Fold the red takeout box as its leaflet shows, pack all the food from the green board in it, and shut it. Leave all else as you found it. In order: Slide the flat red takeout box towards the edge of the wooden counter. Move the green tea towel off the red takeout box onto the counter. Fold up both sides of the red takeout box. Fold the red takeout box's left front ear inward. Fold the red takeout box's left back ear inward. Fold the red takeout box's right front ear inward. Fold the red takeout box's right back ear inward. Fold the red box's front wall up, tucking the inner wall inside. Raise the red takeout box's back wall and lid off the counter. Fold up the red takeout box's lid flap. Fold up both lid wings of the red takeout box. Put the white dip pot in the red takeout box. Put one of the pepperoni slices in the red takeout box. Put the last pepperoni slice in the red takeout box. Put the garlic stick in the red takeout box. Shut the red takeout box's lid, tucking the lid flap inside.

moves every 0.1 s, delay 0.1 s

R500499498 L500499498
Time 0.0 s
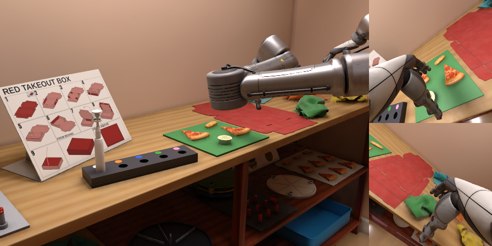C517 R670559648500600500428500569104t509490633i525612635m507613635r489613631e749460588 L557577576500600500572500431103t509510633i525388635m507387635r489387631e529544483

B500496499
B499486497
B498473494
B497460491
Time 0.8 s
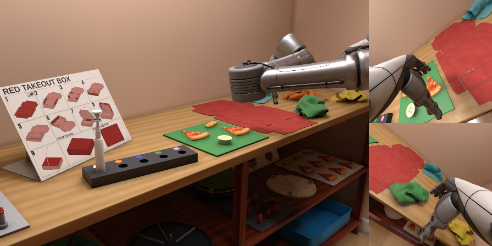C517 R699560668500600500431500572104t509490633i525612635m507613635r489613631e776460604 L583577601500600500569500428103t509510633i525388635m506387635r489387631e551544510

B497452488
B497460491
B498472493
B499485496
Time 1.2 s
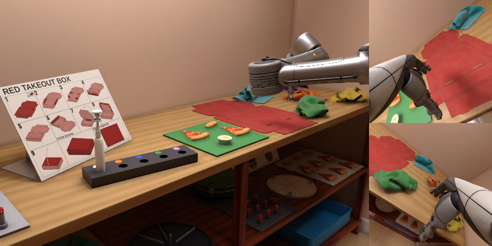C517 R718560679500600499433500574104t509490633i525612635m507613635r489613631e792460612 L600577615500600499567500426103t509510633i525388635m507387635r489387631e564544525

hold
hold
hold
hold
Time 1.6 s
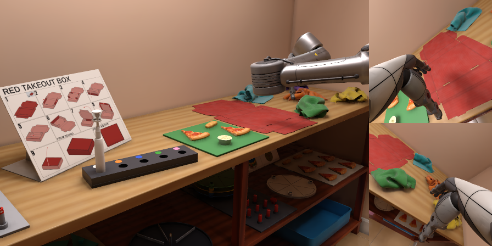C517 R718559678500600500433500574104t509490633i525612635m507613635r489613631e793460613 L600577615500600500567500426103t509510633i525388635m506387635r489387631e565544526

hold
hold
hold
hold
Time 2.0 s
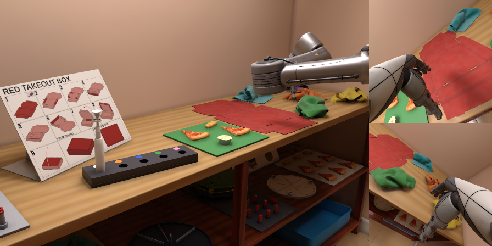C517 R719559679500600500433500575104t509490633i525612635m507613635r489613631e793460613 L601577616500600500567500425103t509510633i525388635m507387635r489387631e565544526

hold
hold
Li499500500m500502500
Li497500500m499521498r499511501
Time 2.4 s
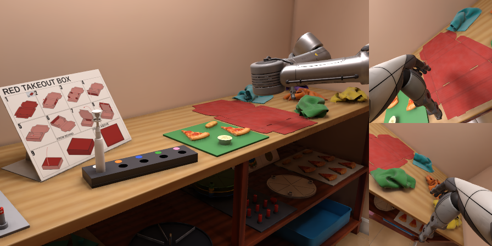C517 R719559679500600500433500575104t509490633i525612635m507613635r489613631e793460613 L601577616500600500567500426103t509510633i525388635m506388635r489387631e565544526

Li494500500m498547484r499545493
Li493500500m500557458r500562468
Lm502539455r501551444
Lm502515469r502522452
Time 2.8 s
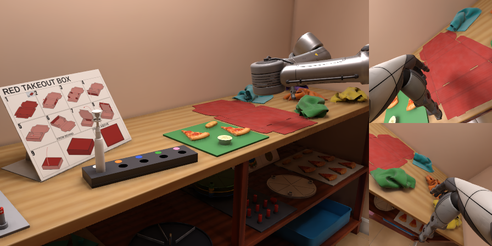C517 R719559679500600500433500575104t509490633i525612635m507613635r489613631e793460613 L601577616500600500567500426074t509510633i517388635m506450596r488453597e565544526

hold
Lm500501493r500500492
hold
Ri499500500m500498500 Lm500500497
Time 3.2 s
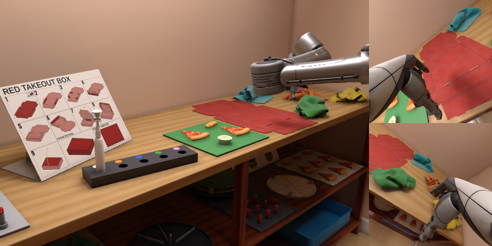C517 R719559679500600500433500575104t509490633i525612635m507613635r489613631e793460613 L601577616500600500567500426072t509510633i517389635m507453581r489457572e565544526

Ri497500500m499479498r499489501
Ri494500500m498453484r499455493
Ri493500500m500443458r500438468
Rm501461455r501449444
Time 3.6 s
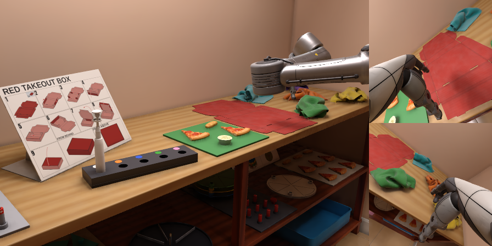C517 R719559679500600500433500575081t509490633i519612635m505562615r487565621e793460613 L601577616500600500567500426073t509510633i517389635m507453580r489457571e565544526

Rm502485469r502478452
hold
Rm500499493r500501492
hold
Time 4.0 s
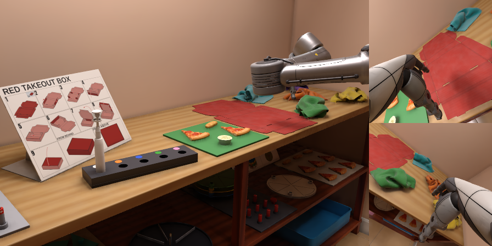C517 R719559679500600500433500575073t509490633i517611635m507547583r489543572e793460613 L601577616500600500567500425073t509510633i517389635m507453580r489457571e565544526

Rm500500497
R501500500500501501500
R503501502500502501500
R504502505500504502500e514516509
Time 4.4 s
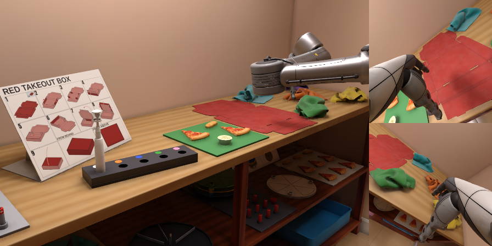C517 R719560680499600500434500575073t509490633i517611635m507547580r489544571e795461614 L601577616500600500567500425073t509510633i517389635m507453580r489457571e565544526

R503504507500505503500e521525512
R503507508500505503500e522531515
R501510509499506503500e522536519
R496514509498506503500e521543524
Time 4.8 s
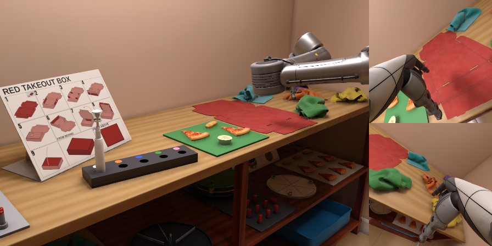C517 R720563684494600499441498581073t509490633i517611635m507547580r489544571e804474619 L601577616500600500567500425073t509510633i517389635m507453580r489457571e565544526

R490518508498506503500e518551529
R482520506497505503500e512556533
R473521503497503502500
R465522499497502500500e492559540
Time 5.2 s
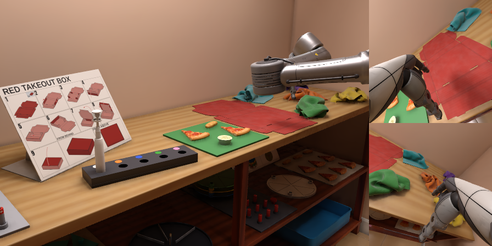C517 R712572687490599494447499585073t509490633i517611635m507547580r489544571e809496632 L601577616500600500567500425073t509510633i517389635m507453580r489457571e565544526

R457521495497500499500e481558542
R448517491497498498500e467553544
R443514486498497497500e459546542
R440508481501495496500e450538539
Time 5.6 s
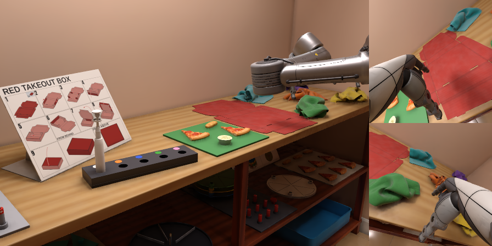C517 R691580684493599489445505584073t509490633i517611635m507547580r489544571e796518650 L601577616500600500567500426073t509510633i517389635m507453580r489457571e565544526

R439503477502494495500e443533536
R440498474504494494500e437524532
R444495472505493494500e435515526
R449491472507493494500e435509520
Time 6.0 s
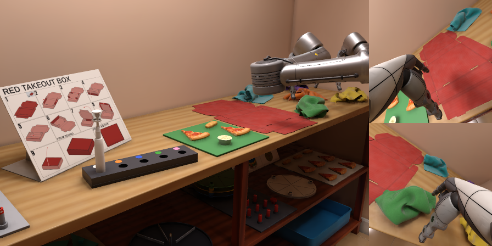C517 R665581674503600494438506578073t509490633i517611635m507547580r489544571e770528663 L601577616500600500567500426073t509510633i517389635m507453580r489457571e565544526

R455488472508494494500e441503513
R461488473507494495500e445499509
R468488476507495496500e452497506
R476490480506496497500e462496503
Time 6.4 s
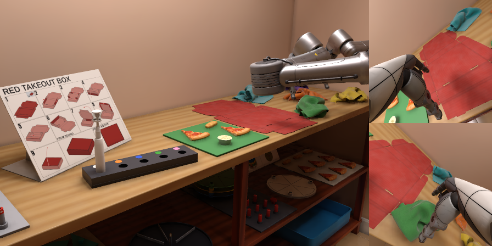C517 R648576664511599506432503573073t509490633i517611635m507547580r489544571e747528668 L601577616500600500567500426073t509510633i517389635m507453580r489457571e565544526

R483492485505497497500
R490494490504498498500
R495497494
hold
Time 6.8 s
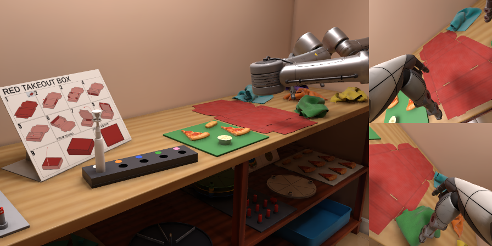C517 R643574659514598512430501571073t509490633i517611635m507547580r489544571e738527668 L601577616500600500567500425073t509510633i517389635m507453580r489457571e565543526

hold
hold
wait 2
R501498498
hold
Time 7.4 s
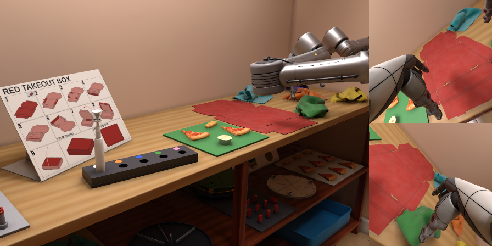C517 R643574659513598511430501571073t509490633i517611635m507547580r489544571e738527668 L601577616500600500567500426073t509510633i517389635m507453580r489457571e565543526

hold
hold
R498510496501500499500t501505501i500497501 L482498509499502499500t501495501i500504501
R495521493503500497500t501509501i499493501 L463498520499504499500t501491501i499507501
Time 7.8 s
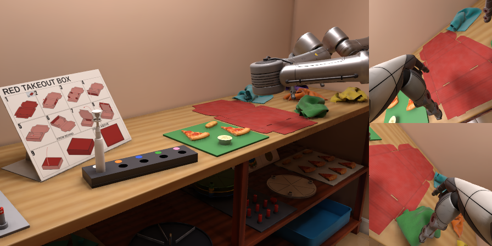C517 R643575659514598512430501571071t509491633i517610635m507547580r489544571e737528668 L598576617501600499566499425070t509509633i517391635m507453580r489457571e565543525

R492526493504500496500t502511500i500490500 L454498524499504499500t502489500i500509500
R492526493504500496500t502510500i500490500 L455498524499504499500t502490500i500505499
R493525492504500496500t502509498i500491498e480514497 L456496524499505499500t502491499i500504498
R494525492504500496500t502509495i500491495e479513496 L456496524499505499500t501496500i500501499
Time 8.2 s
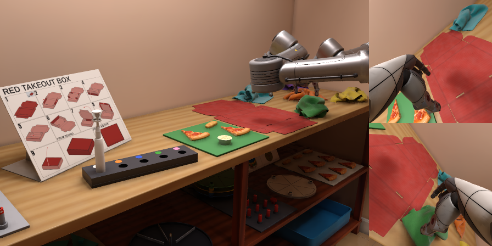C517 R639587656520596517430502571050t511505634i516596635m507547580r489544571e729534667 L578576628503600496560495421051t511495634i516402636m507453580r489457571e565540526

R494525493503500496500t502510492i500491492e481513496 L456496524499504499500t501497499i500503499
R493525493503500496500t503510490i500491490 L456496524499504499500t500496500i500503500
R493526493504500496500t502510493i500491493 L456497524499505500500t501488499i501511500m500500498r500499498
R493525493504500496500t502508497i500497498 L457498524500504500500t500501500i500502500m499500500r500499500e510490524
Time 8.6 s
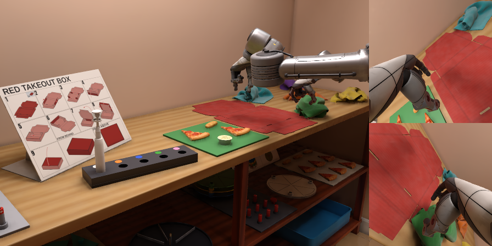C517 R636598654526594522430503572030t514519623i516582624m507547580r489544571e721540664 L559575639505600492555491417041t512488633i517408635m507453580r489457571e567537533

R494525492503500497500t500504502i501495500m500500499r500500499 L461504522500504500500t499504500m500500501r500500501
R495523493503500497500t499494503i500498500m500500499r500499500 L466511520500504500500i499496499m500500501
R497514496t500497499i500498499m500500501 L474523517
R499504498501500499500t500501497i500498499m500500501 L482533515
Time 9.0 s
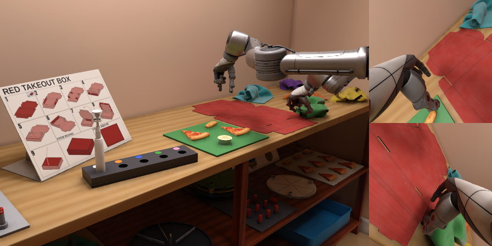C517 R634608651531592526431503572029t514518624i517579624m507547580r489543571e714546662 L544581648506599490550489414045t512492633i516407634m507453580r489457572e573536543

Rt501504498 L488541512
Rt501504500 L491542510
R501499499t500503499i500496499m500500499 L496527505
Rt501513497i502486496m500500497r500501498 L500510501
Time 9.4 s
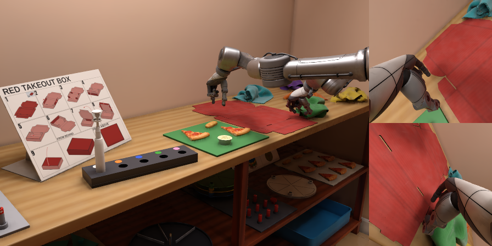C517 R634608651531591526430503572023t515523622i517576623m507547580r489543571e714546662 L540597652506599491550489414046t512492633i516406634m507453580r489457572e578543550

Rt500502500i500501500m500500499r500501500
Rm500500501
Ri499507502
hold
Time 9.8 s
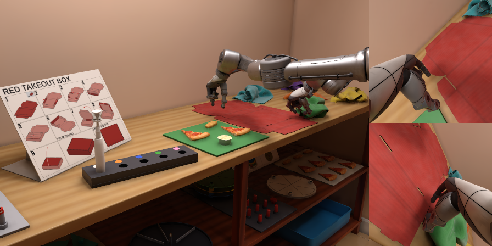C517 R634608651531591526430503572020t516526622i517576623m507547580r489544571e714546662 L539597652505599491550490414046t512492633i516406634m507453580r489457572e578543550

L502498498
R501500500
L502498498
hold
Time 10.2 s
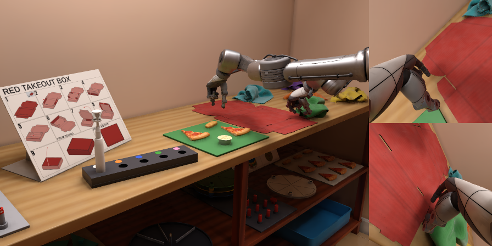C517 R634608652531591526430503572021t516525622i517577623m507547580r489544571e714546662 L540597652505599491550490414046t512492633i516406634m507453580r489457572e578543550

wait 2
R501501500
R502503501
R503504501
R503504501
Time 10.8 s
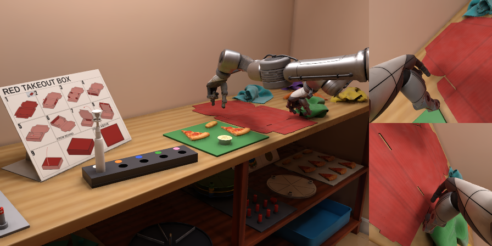C517 R634609652531591526430503572021t516525622i517577623m507547580r489544571e715547662 L540597652505599491550490414046t512492633i516406634m507453580r489457572e578543550

R503504501
R503504501
R503503501
R504502502
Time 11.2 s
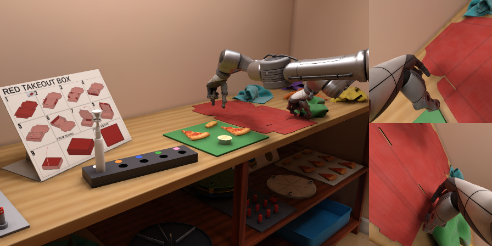C517 R635611653531591526430503572021t516525622i517577623m507547580r489544571e716548662 L540597652505599491550490414046t512492633i516406634m507453580r489457572e578543550

R504502503
R504502502
R504501502
R505500503e502497501
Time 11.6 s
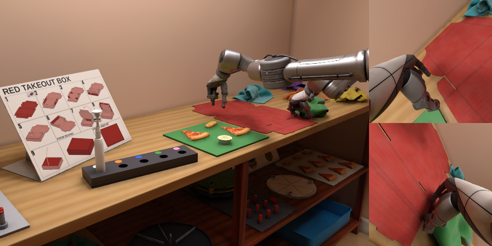C517 R637612654531591526430503572021t516525622i517577623m507547580r489544571e718549662 L540597652505599491550490414046t512492633i516406634m507453580r489457572e578543550

R505499503
R505499502
R505499503
R505499503
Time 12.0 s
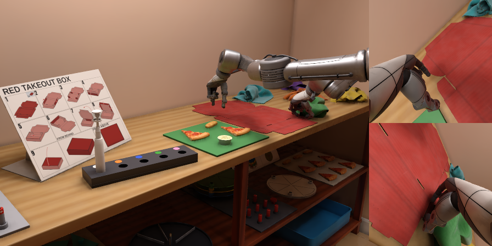C517 R639613656531591526430503572021t516525622i517577623m507547580r489544571e720547663 L540597652505599491550490414046t512492633i516406634m507453580r489457572e578543550

R505499503
R505499502
R505499502
R505499503
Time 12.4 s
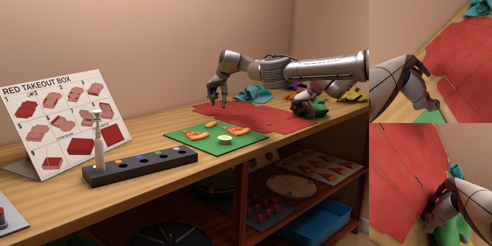C517 R641613657531591526430503572021t516525622i517577623m507547580r489544571e722547664 L540597652505599491550490414046t512492633i516406634m507453580r489457572e578543550

R505499504
R505499503
R505499502
R505499503
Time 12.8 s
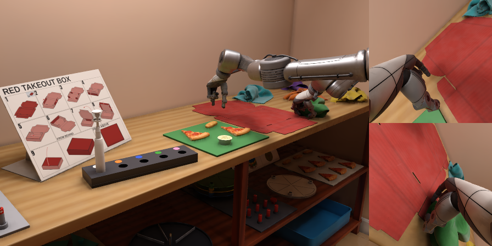C517 R643612659531591526430503572021t516525622i517577623m507547580r489544571e725547664 L540597652505599491550490414046t512492633i516406634m507453580r489457572e578543550

R505499503
R505499503
R504499502
hold
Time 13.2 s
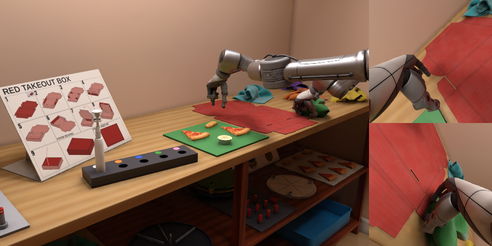C517 R645612661531591526430503572021t516525622i517576623m507547580r489544571e727546665 L540597652505599491550490414046t512492633i516406634m507453580r489457572e578543550

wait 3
Ri499501501
hold
hold
R504499502
R507498505
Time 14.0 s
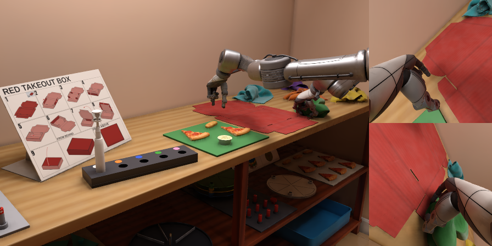C517 R645612661531591526430503572021t516525622i517577624m507547580r489544571e728546665 L540597652505599491550490414046t512492633i516406634m507453580r489457572e578543550

R508498506
R508499507i500500499
R508499506
R509500506e508495502
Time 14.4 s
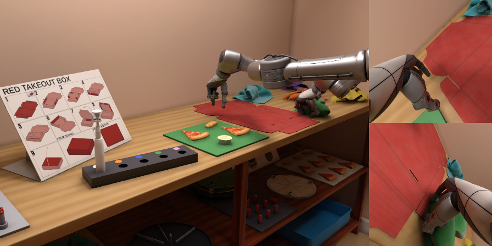C517 R648612664531591526430503572021t516525622i517577624m507547580r489544571e732545665 L540597652505599491550490414046t512492633i516406634m507453580r489457572e578543550

R509500506
R508501505i500499500
hold
R502500500
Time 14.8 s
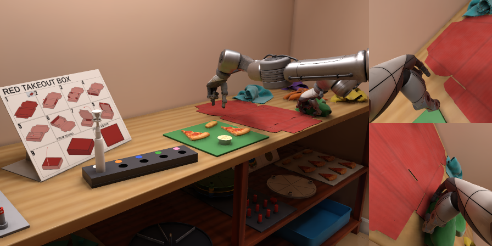C517 R651613667531591526430503572021t516525622i517577623m507547580r489544571e735544666 L540597652505599491550490414046t512492633i516406634m507453580r489457572e578543550

hold
hold
R500498499t500499500 L502499498
R498491496t499496500i499504500 L507499499500499500500
R495483493500499501500t499493502i499509502 L511499499500498500500
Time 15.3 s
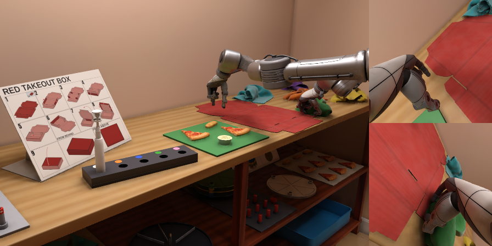C517 R651611666531591526431503572022t515524622i517577623m507547580r489544571e735543666 L541597653505599491551490415046t512492633i516406634m507453580r489457572e578544550

R492477491499499502500t498490505i499511505 L513499499500497500500
R491475492497498504500t498489508i500508507 L514499498500497500500
R493477497493496507500t497487508i500506508 L513500499500497500500
R495481504490495509500t498493506i500505506 L512500499500497500500e502500503
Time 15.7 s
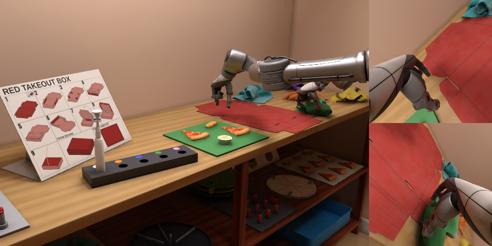C517 R647602664524594522428502569043t512510631i516590632m507547580r489544571e736539667 L546597653506599492555490417046t512492633i516406634m507453580r489457572e577545548

R490484516490496508500t499498502 L509499499e502499503
R482487527492497506500 Le502498504
R475489535492497504500
R472489539492497503500e488492500 L499500499
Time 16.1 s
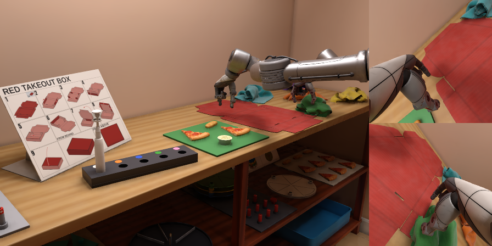C517 R640597674515598510424505564046t512508633i516593635m507547580r489544571e739535667 L548597653505599491556490418046t512492633i516406634m507453580r489457572e577544548

R471488540493497504500e481491500
R472489540493497504500
R472490540493497503500
R471491540494498503500
